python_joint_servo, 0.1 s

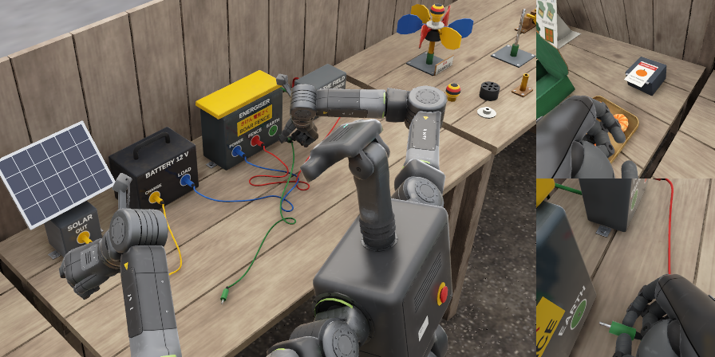R joints 126 76 -114 102 -112 86 -36, 528 -492 37, 49 18 -85, -26 -90 -35, 2, tips 18 34 106, 19 57 108, 7 45 62, -10 43 56, -22 42 51. L joints 149 71 -94 109 90 -96 86, 468 337 287, 21 -37 -90, -76 -64 9, 12, tips 17 -28 106, 17 -66 108, 7 -43 74, -10 -40 66, -21 -40 60. Torso joints 156. Base. Camera -244 975 1236, 38 -68 -63, -87 -49 0
right.servo_j([2.205, 1.318, -1.985, 1.772, -1.946, 1.505, -0.623])
right.gripper.move(0.002)
right.move_thumb(0.018, 0.034, 0.106)
right.move_index(0.019, 0.057, 0.108)
right.move_middle(0.007, 0.045, 0.062)
right.move_ring(-0.010, 0.043, 0.056)
right.move_little(-0.022, 0.042, 0.051)
left.servo_j([2.604, 1.233, -1.634, 1.907, 1.573, -1.680, 1.500])
left.gripper.move(0.012)
left.move_thumb(0.017, -0.028, 0.106)
left.move_index(0.017, -0.066, 0.108)
left.move_middle(0.007, -0.043, 0.074)
left.move_ring(-0.010, -0.040, 0.066)
left.move_little(-0.021, -0.040, 0.060)
torso.move(0.156)
base.move(0.000, 0.000, 0.000)

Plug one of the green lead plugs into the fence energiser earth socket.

right.servo_j([2.205, 1.313, -1.984, 1.773, -1.944, 1.507, -0.619])
right.gripper.move(0.000)
right.move_thumb(0.018, 0.038, 0.104)
right.move_index(0.020, 0.052, 0.106)
right.move_middle(0.007, 0.045, 0.063)
right.move_ring(-0.010, 0.042, 0.056)
right.move_little(-0.021, 0.042, 0.050)
left.move_index(0.017, -0.067, 0.107)
